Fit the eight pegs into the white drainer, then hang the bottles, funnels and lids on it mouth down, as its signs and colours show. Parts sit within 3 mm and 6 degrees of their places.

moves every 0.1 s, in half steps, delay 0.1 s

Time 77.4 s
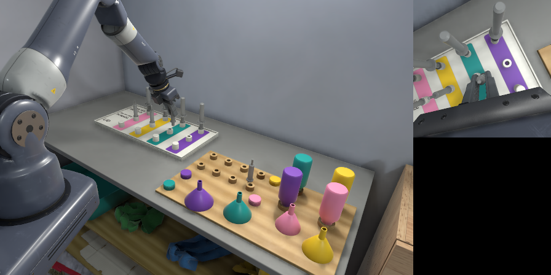C528 R471615509529591531573500432015e435503434

R492516509
R498504500500498500500
hold
hold
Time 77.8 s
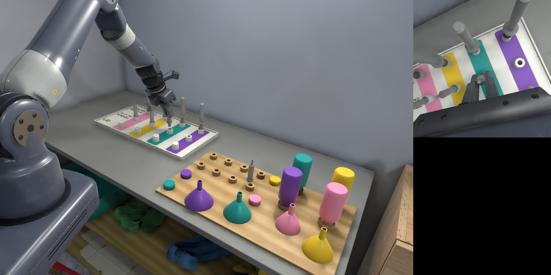C528 R468618513528591532575500434015e434506436

hold
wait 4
R501508496
R501516496
R501520496
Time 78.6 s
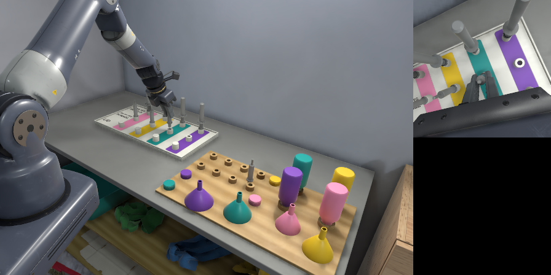C528 R468619513527591532576500434015e434506436

R500520498
R500520498
R500522498
R498524498
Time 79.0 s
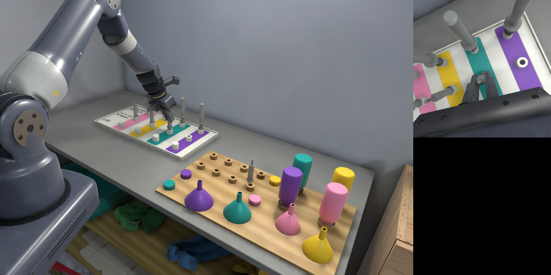C528 R468624513528591532576500435015e435509438

R499524496
R499516496
hold
hold
R501506496
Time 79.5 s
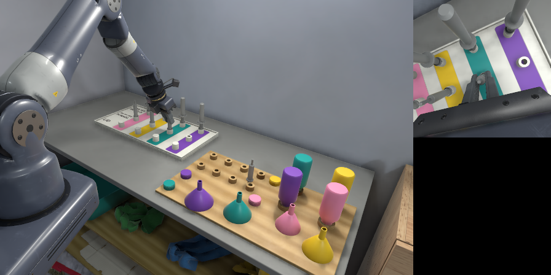C528 R468625513528590533575500434015e435511439

R501498496
R501496496
hold
hold
R498496498500500500521
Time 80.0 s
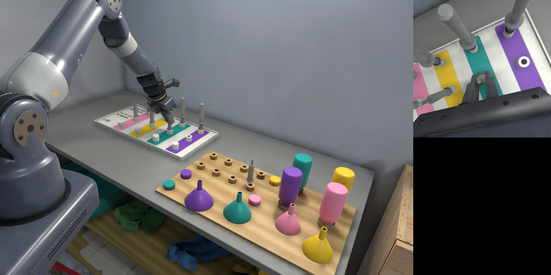C528 R469625513527591532576500434015e435510439

hold
hold
hold
hold
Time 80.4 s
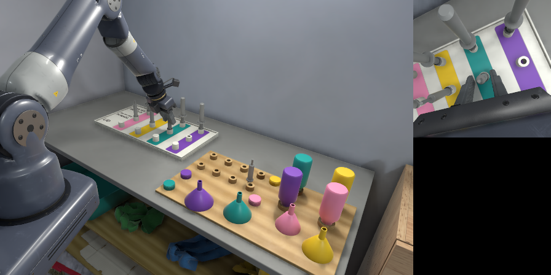C528 R468625513527591532576500434036e435510439

hold
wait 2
R500472498
R500444498
R501420496
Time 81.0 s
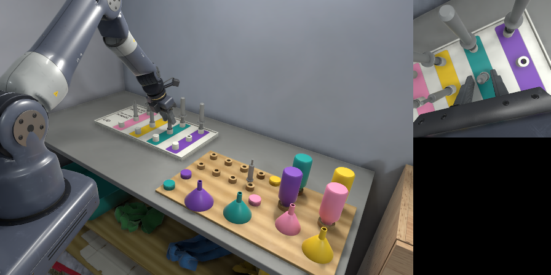C528 R468623513527591532576500435036e435509438

R503416495
R511436486500504500500
R524460474500508500500
R543482452500512500500
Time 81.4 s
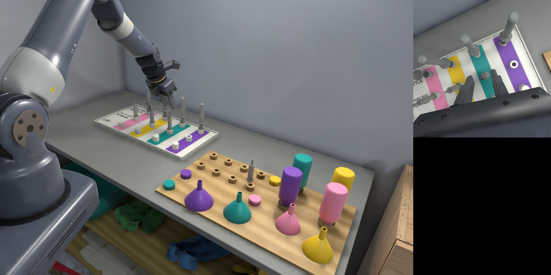C528 R469607512528591532575500434036e433500431

R561494433500518500500
R570500421500520500500
R573500418500520500500
R571500419500520500500
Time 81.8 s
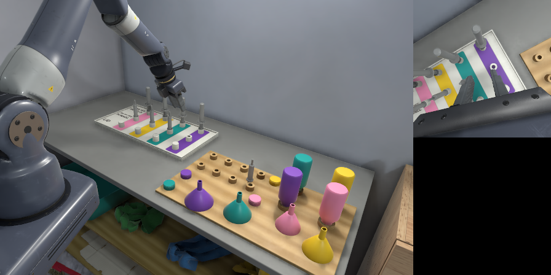C528 R481605499531591528566500425036e438495425

R571502417500520500500
R571500417500522498500
R571500419498522500500
R573502418498522500500
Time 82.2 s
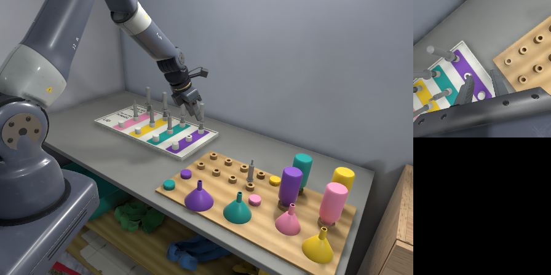C528 R497606481536590524554501416036e445492418

R573502418500520500500
R571500419500520500500
R571500417498522500500
R571500419498522498500
